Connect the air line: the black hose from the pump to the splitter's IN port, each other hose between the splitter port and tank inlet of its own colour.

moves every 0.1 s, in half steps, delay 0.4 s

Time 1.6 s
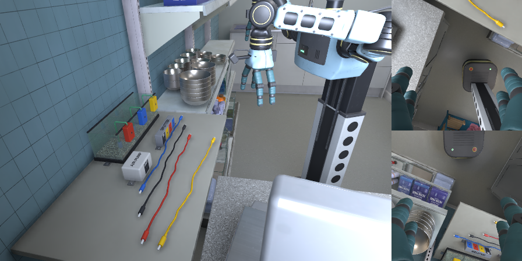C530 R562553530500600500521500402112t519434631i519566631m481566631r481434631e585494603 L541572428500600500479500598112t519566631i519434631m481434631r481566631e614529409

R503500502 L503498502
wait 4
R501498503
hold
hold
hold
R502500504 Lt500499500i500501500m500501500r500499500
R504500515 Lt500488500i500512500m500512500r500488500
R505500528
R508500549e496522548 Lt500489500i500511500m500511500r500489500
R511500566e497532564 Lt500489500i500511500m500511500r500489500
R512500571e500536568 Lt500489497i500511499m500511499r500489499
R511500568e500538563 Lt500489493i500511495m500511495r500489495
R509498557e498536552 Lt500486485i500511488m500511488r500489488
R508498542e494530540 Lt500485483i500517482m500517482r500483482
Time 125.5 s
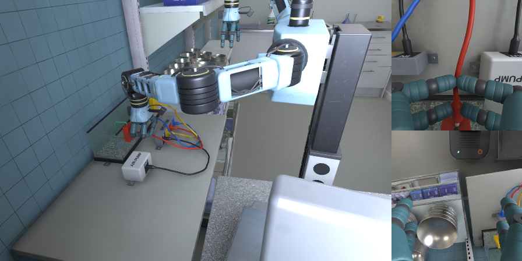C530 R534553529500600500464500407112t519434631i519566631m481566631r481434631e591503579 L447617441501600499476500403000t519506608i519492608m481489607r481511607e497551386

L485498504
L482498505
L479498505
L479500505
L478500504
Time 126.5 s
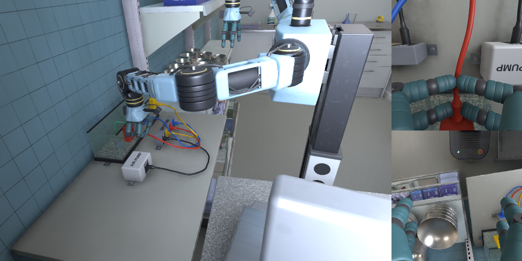C530 R535553529500600500464500407112t519434631i519566631m481566631r481434631e591503579 L443617442501600499476499403000t519506608i519492608m481489607r481511607e495552390

hold
L489498502
L497498501
L503498499501500498500
L508498498
hold
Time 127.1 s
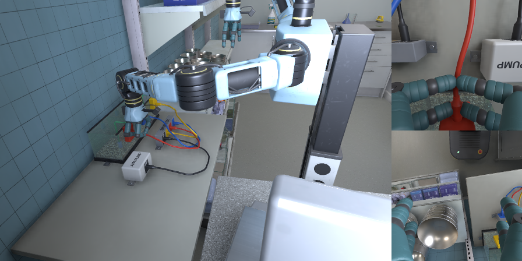C530 R535553529500600500464500407112t519434631i519566631m481566631r481434631e591503579 L442617443501600499476499403000t519506608i519492608m481489607r481511607e495552391

hold
hold
hold
hold
Li500520480m500518483
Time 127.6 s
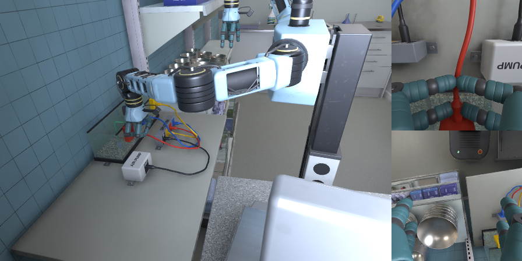C530 R533554529500600500464500407112t519434631i519566631m481566631r481434631e591503579 L442617443501600500476500403000t519506608i519492608m481489607r481511607e495552389

Lt500494494i500513488m500512490r500488491
L503496499t500508500i500496498m500498499r500502500
Lt500519503i500483502m500486503r500514504
L504494501t500520504i500480503m500484504r500516504
L506492499m500485503r500515503
L511486498t500505500i500492501m500493501r500507501
L521476495t500501500i500498500m500498500r500502500
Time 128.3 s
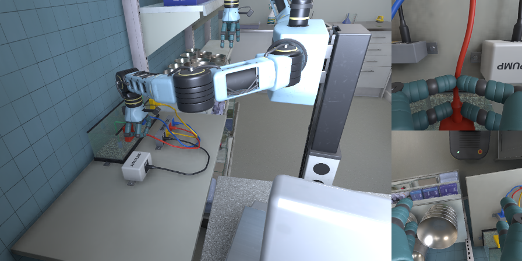C530 R533553529500600500464500407112t519434631i519566631m481566631r481434631e592503579 L442617442501600500476500403003t519510607i519490608m481487607r481513607e496552389

L537458492
L554440489
L562426487e526472459
L566420485
L561422486
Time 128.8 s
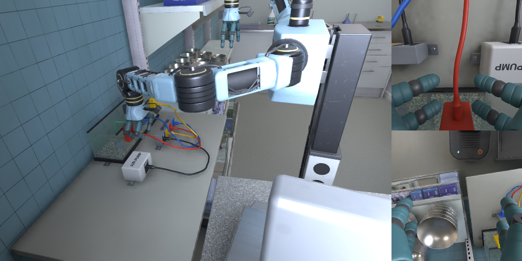C530 R533553529500600500464500407112t519434631i519566631m481566631r481434631e591503579 L444614442501600500476500403036t519526611i519474611m481474611r481526611e497551386

L554432489
L542446492
L531460494
L519476496
L511486498
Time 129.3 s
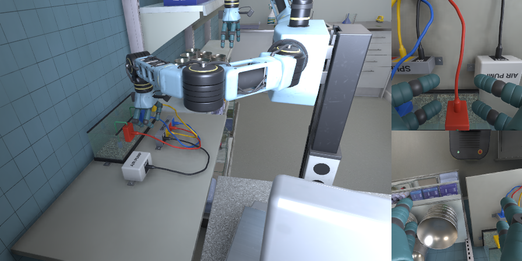C530 R534553529500600500464500407112t519434631i519566631m481566631r481434631e591504579 L455601439501600500476500403037t519526611i519474611m481474611r481526611e502546378

hold
hold
hold
hold
hold
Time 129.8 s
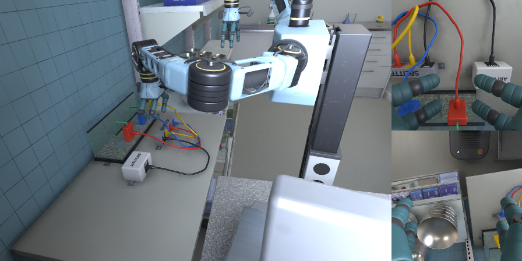C530 R534553529500600500464500407112t519434631i519566631m481566631r481434631e591504579 L460595438501600500476500403037t519526611i519474611m481474611r481526611e504545376

hold
hold
hold
hold
hold
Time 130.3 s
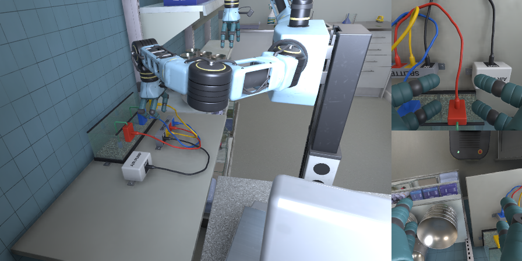C530 R534553529500600500464500407112t519434631i519566631m481566631r481434631e591503579 L460594438501600500476500403037t519526611i519474611m481474611r481526611e504545376

hold
hold
hold
hold
hold
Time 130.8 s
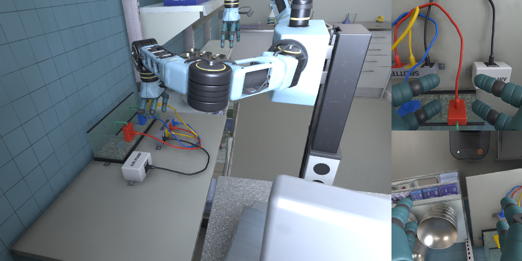C530 R534553529500600500464500407112t519434631i519566631m481566631r481434631e591503579 L460594438501600500476500403037t519526611i519474611m481474611r481526611e504545376

done
